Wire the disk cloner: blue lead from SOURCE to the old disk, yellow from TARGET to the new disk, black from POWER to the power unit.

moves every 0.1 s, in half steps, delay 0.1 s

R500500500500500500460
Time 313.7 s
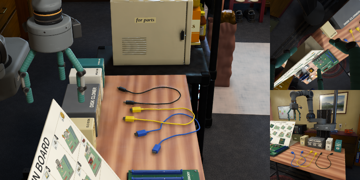C532 R449645478500600500502500600128e399560507

R504500506500504500460
R511498517500508500460
R526498538503516499460
R541500560503526497460
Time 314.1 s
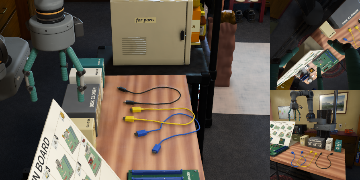C532 R450644481500600500507500600114e399560508

R556502579503534497460
R565506589505540498460
R571514589506546496460
R575520586507552494460
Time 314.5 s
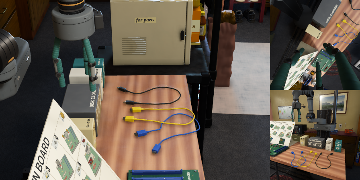C532 R463646498502600502533497594078e405560512

R574526581507554494460
R575534580507556494465
R577540574507556494500
R578546570507552494500
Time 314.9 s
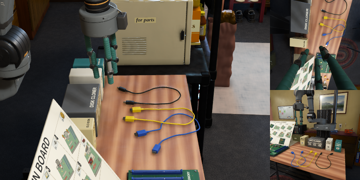C532 R480652516507600504568492573042e417560518

R577550563507548494500
R574552558507544494500
R565548548505538493500
R552540537502530494500
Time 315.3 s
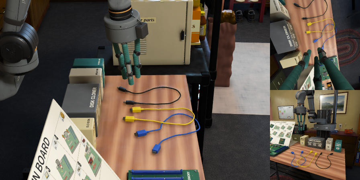C532 R496663530512599505589487545030e433562525

R538530525501520496500
R524518515501510496500
R512508507501504496500
R504502500501502498500
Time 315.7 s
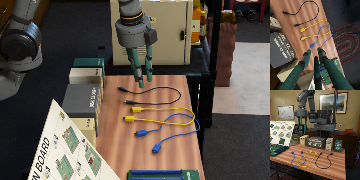C532 R503669535514599505593485533030e442565530

hold
hold
hold
R500504500e500506494
R500514500e500516494
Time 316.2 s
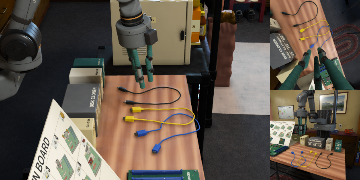C532 R504669535515599505593485532030e443565530

R500528500e499530497
R500542500e500540500
R500550500e504544500
R500552500e506542500
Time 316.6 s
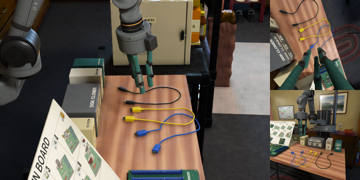C532 R504675535515599505593485532030e443571529

R500542500e502540501
R500536500e498540499
R500540500e500540500
R500540500e500540500
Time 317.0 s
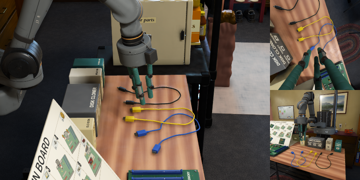C532 R504685535515599505593485532030e443580529

R500540500e500540500
R500538500e498540499
R500538500e500540500
R500538500e500540500
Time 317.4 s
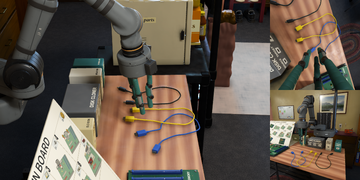C532 R503694535515599505593485532030e444589529

R500536500e498540499
R500528500e494538500
R500516500e496526500
hold
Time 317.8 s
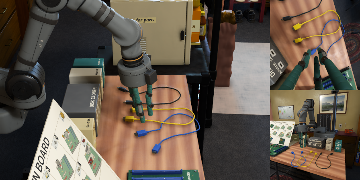C532 R504702535515599505593485532030e443597529

hold
hold
hold
hold
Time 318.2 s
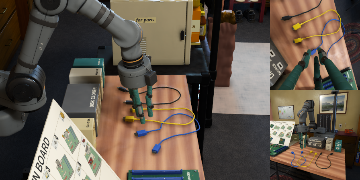C532 R504702535515599505593485532030e443598529

R506514496
R511528493500502500500
R512544492500504500500
R509550493
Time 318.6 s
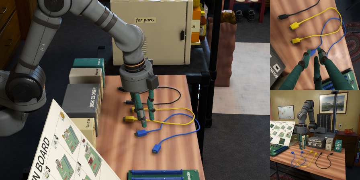C532 R505706534515599505594485531030e445599529

R504540495501502498500
R501526498
R499516502
R501508503498500499471
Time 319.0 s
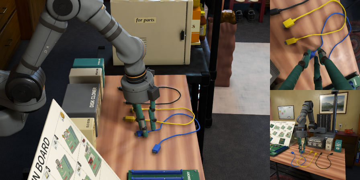C532 R506714534515599505594484530030e450602529

R502504501
R502500501500500500500
hold
hold
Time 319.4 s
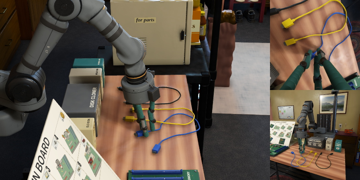C532 R506715534515599504594484530022e451603529

hold
hold
hold
hold
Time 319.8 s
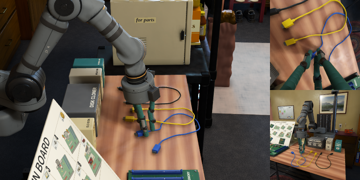C532 R506715534515599504594484530021e451603529

hold
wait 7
R498490499
R496478500500502500500
R487470501500506500500
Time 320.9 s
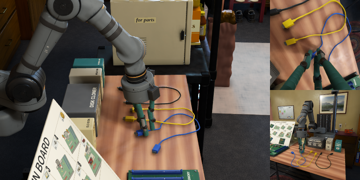C532 R506714534515599504594484530021e451602529

R475466503500512500500
R459474506500518500500
R446484507499524502500
R432490511499526502500
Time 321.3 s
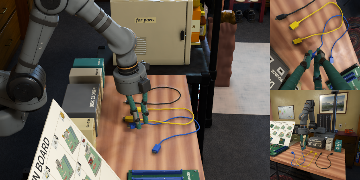C532 R499707535516599503597484519021e442598530

R422494509501524503500
R425498506501520503500
R439500503499518502500
R461502502
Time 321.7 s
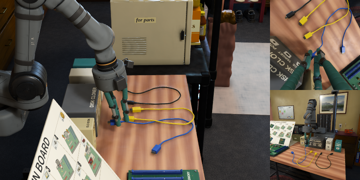C532 R483706536517599500599483502021e429594531

R478502502501504503500
R489500500
hold
hold
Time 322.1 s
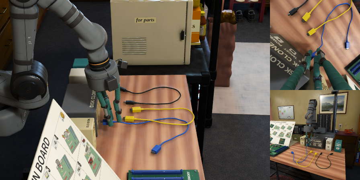C532 R479706537516599500599484498021e424594531

hold
hold
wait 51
R496500500498504499500
R490500503498508499500e493500497
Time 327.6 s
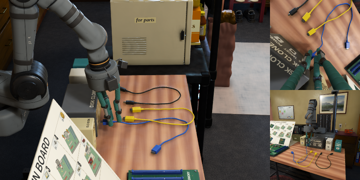C532 R479706537515599500599485499021e424594531

R487500501500506500500e491500490
R485500499e491500490
R483502500501502503500e493500491
R477502500500502506500e495500492
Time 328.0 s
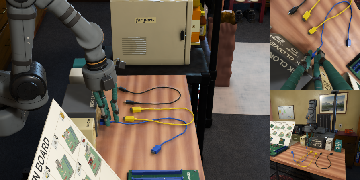C532 R477706537516599499599484495021e422593530

R470504499499502508500e496500494
R464504499500502511500e497500492
R458504499e497500492
R456504498500504513500e497500492
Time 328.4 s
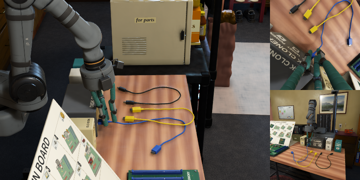C532 R475706537515599498599485494021e421593529

R456506498e501502496
Re504502500
hold
hold
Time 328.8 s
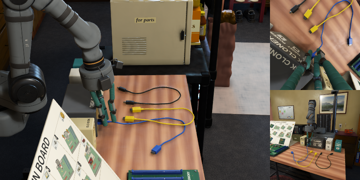C532 R475706537515599498599484494021e419594528

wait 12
R477504500500502506500
R494502500499500502510
R498500499500500500508e510500495
R500500500e507500494
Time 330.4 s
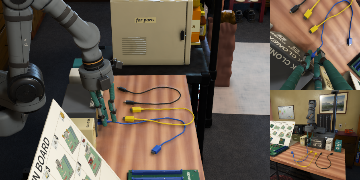C532 R474706537516599498599484494025e420594528

Re505500498
R502498501
R504488500
R511476493500498500500e494502487
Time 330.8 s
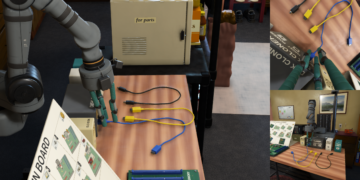C532 R475706537516599498599484494029e421593527

R533472480500486500500e507504481
R556476465500472500500
R582488454500456500500
R597500447500442500500
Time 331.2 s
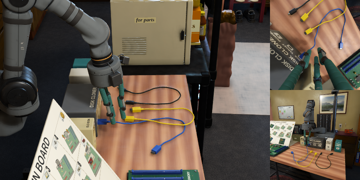C532 R484700532516599501598484509029e423594524

R600506444500432500500
R598506445501428498500
R582508452501430496500
R564508462500436496500
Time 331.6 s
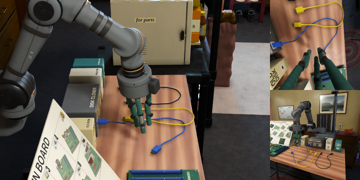C532 R505701520512599509582485556029e441601518

R543506476499452497500
R526504486499468497500
R513502494499484497500
hold
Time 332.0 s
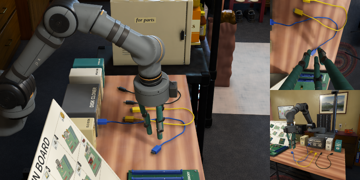C532 R513703515510599512560484579029e452607513

hold
hold
R504512500
R510526502
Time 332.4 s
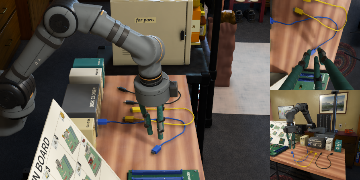C532 R513703515510599512559484579029e452608513

R510542502
R508550501
R504540500500500500500
R501526498
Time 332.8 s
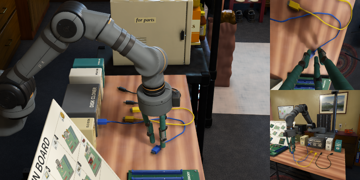C532 R515712515510599512559484579029e456611513

R498514499
R500506500500500500471
R501502503
hold
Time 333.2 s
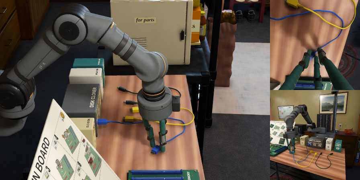C532 R515715515510599512559484579025e458613513

hold
hold
hold
hold
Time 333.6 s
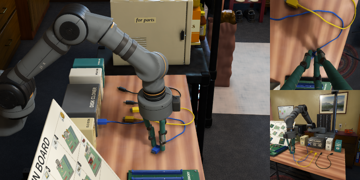C532 R515715515510599512559484579022e458613513

hold
hold
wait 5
R498488499
R494474500500504500500
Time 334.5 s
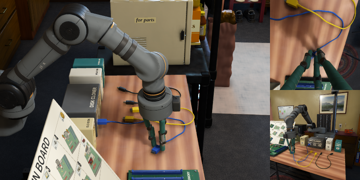C532 R515715515510599512559484579021e458613513

R479464499500520500500
R461464496500538500500
R436474493500554500500
R416486492500566500500
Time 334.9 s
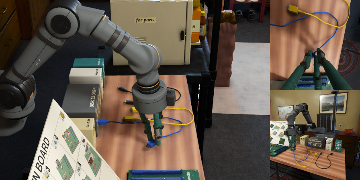C532 R511708514512599511571484569021e451607513

R401494490499574502500
R397496491501574503500e413468504
R408500493501564503500
R426500493501550503500
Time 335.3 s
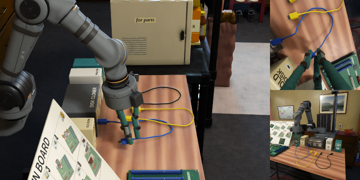C532 R491706513517599503596483524021e431598515

R451500499500530504500
R472502500500514504500
R487502500
hold
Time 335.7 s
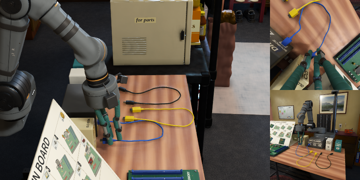C532 R479706512516599499599484499021e422595516

R500500500500500500500
R500500500
hold
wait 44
R494500500
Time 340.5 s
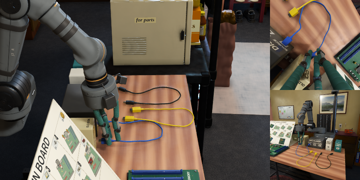C532 R479706512516599499599484499021e422595516

R485500499
R483500500
R485500501
R483502500500502504500
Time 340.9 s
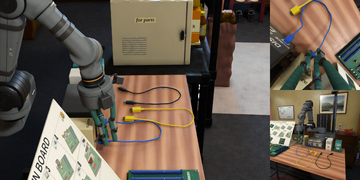C532 R476706512516599499599484499021e420595515

R478502500502502507500
R470504501501502509500
R463504501501502509500
R456504503502502511500
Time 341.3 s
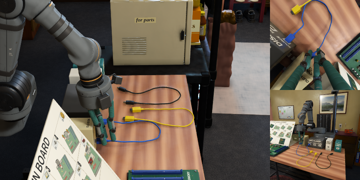C532 R475706512516599499599484498021e418594515

R448506502501502515500
hold
R456506503501502513500
hold
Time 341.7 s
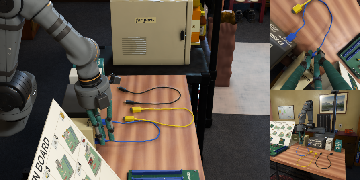C532 R474706512515599499599485498021e416594516

hold
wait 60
R476502502502502507500
R494500500499500502510
R498500499500500500508
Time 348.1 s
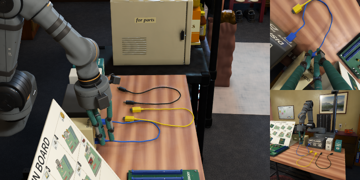C532 R474706512516599500599484498021e416594515

R500500500
hold
R502498501
R501490503
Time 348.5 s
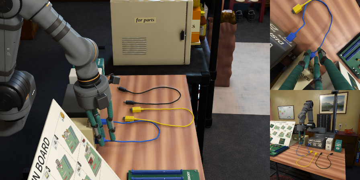C532 R474706512516599500599484498029e417594515

R503480508
R512476526
R522476545
R535486567499502502500
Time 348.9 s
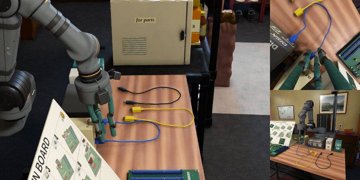C532 R475702515516599500599484498029e416594517

R544496581500504500500
R547502590500506500500
R546504592500506500500
R543506589500504500500
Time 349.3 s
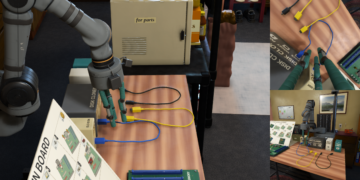C532 R484700531515599499599485495029e424594525

R540506581501504498500
R535506567501504498500
R526506550501504498500
R517506534
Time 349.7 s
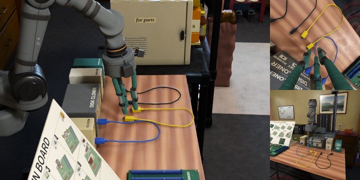C532 R492702549515599498598485492029e435596535

R511502521503502499500
R505500508
R502500501500500500500
hold
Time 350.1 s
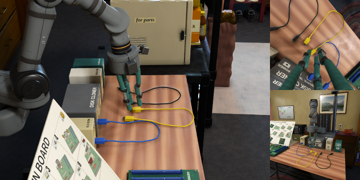C532 R495703554515599498598485490029e438597539

hold
R502506501501510498500
R504514500501520498500e510506502
R504526501500514500500
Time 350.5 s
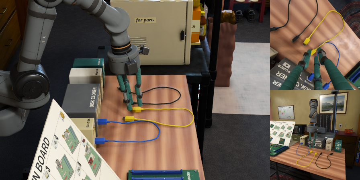C532 R495703554516599498598484487029e438597539

R499538502
R499538502
R501530498
R502518490
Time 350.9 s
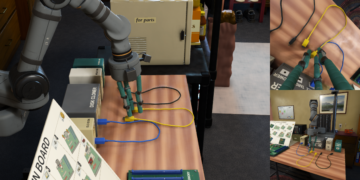C532 R496710554515599497597484481029e443599541

R504508484
R502502488
hold
hold
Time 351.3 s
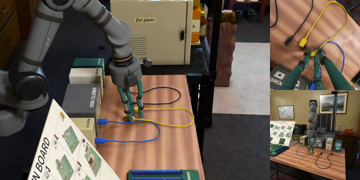C532 R496713552516599497597484481029e444600540

R500500500
R500502500
R500508500500502500500
R500512500
R500510500500502500500
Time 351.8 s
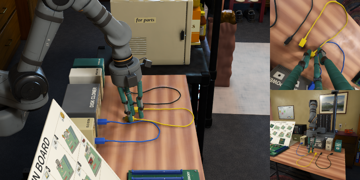C532 R496713552516599497597484480029e445600540

R500506500500502500471
hold
R503500499
hold
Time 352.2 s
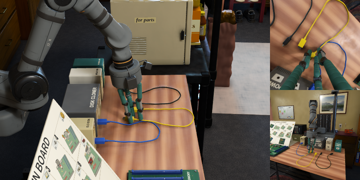C532 R496715552515599496597484479023e446600541

hold
hold
hold
hold
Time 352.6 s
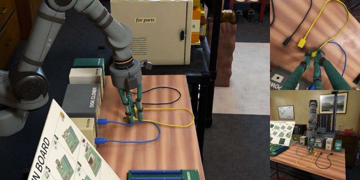C532 R497715552515599496597484479021e446600540

hold
hold
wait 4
R500490506
R498474512500498500500
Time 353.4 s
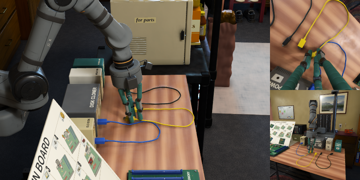C532 R497715552515599496597484479021e446600540

R498454512500496500500
R495440509500492500500
R484444503500488500500
R469460497500486500500
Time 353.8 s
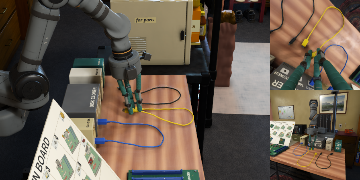C532 R496706554516599497597484483021e440598539

R454480491499486502500
R442496489499486502500
R446514490499488502500
R453526493499490502500
